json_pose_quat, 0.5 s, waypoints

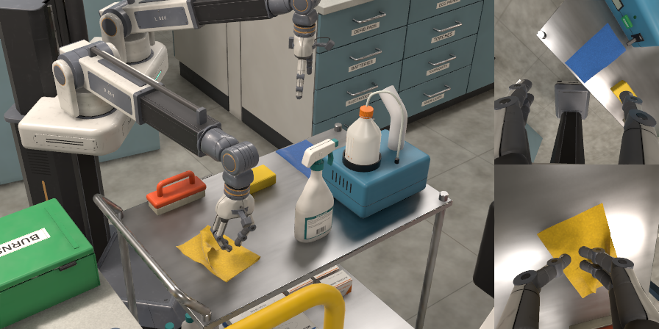R 533 -551 899, -9 -5 -99, -82 -57 10, 11, tips 0 -17 144, 12 11 145, -12 12 145. L 637 -32 1079, 0 0 -100, 0 -100 0, 126, tips 0 75 145, 12 -74 147, -12 -74 147. Camera 818 -1812 2020, -16 81 -57, 98 18 -1
{"right": {"position": [0.533, -0.551, 0.899], "rotation": [0.041, 0.886, -0.461, -0.029], "gripper": 0.011, "thumb": [0.000, -0.017, 0.144], "index": [0.012, 0.011, 0.145], "middle": [-0.012, 0.012, 0.145]}, "left": {"position": [0.637, -0.032, 1.079], "rotation": [0.001, -1.000, 0.000, 0.001], "gripper": 0.126, "thumb": [0.000, 0.075, 0.145], "index": [0.012, -0.074, 0.147], "middle": [-0.012, -0.074, 0.147]}}

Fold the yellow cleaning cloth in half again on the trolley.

{"right": {"position": [0.531, -0.546, 0.898], "rotation": [0.045, 0.793, -0.607, -0.039], "gripper": 0.003, "thumb": [0.000, -0.015, 0.146], "index": [0.012, 0.014, 0.147], "middle": [-0.012, 0.014, 0.147]}, "left": {"rotation": [0.000, -1.000, 0.000, 0.000]}}
